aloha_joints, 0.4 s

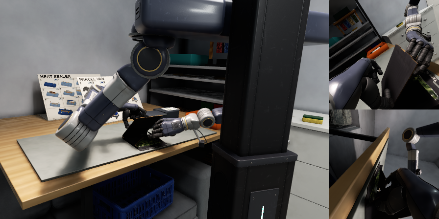R joints 43 49 -118 104 21 -7 -43, 377 111 44, 72 51 -48, -51 85 13, 26, tips 15 18 124, 15 76 125, 7 44 74, -10 40 66, -21 39 60. L joints 70 45 -74 89 100 -78 -62, 445 177 81, 1 -39 -92, -32 87 -38, 26, tips 19 -18 106, 16 -75 108, 6 -43 74, -10 -40 66, -21 -39 60. Torso joints 623. Base. Camera -546 366 363, 93 -30 -20, -30 -95 4
[1.230, 0.791, -1.294, 1.557, 1.737, -1.362, -1.083, 0.27, 0.019, -0.018, 0.106, 0.016, -0.075, 0.108, 0.006, -0.043, 0.074, -0.010, -0.040, 0.066, -0.021, -0.039, 0.060, 0.747, 0.857, -2.066, 1.819, 0.359, -0.129, -0.750, 0.28, 0.015, 0.018, 0.124, 0.015, 0.076, 0.125, 0.007, 0.044, 0.074, -0.010, 0.040, 0.066, -0.021, 0.039, 0.060, 0.623, 0.000, 0.000, 0.000]

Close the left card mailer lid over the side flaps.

[1.066, 0.877, -1.187, 1.298, 1.921, -1.459, -0.993, 0.27, 0.016, -0.018, 0.106, 0.017, -0.075, 0.107, 0.006, -0.043, 0.074, -0.010, -0.040, 0.065, -0.021, -0.039, 0.060, 0.745, 0.862, -2.067, 1.823, 0.364, -0.135, -0.746, 0.27, 0.015, 0.019, 0.124, 0.015, 0.074, 0.125, 0.007, 0.044, 0.075, -0.010, 0.040, 0.066, -0.021, 0.039, 0.060, 0.623, 0.000, 0.000, 0.000]
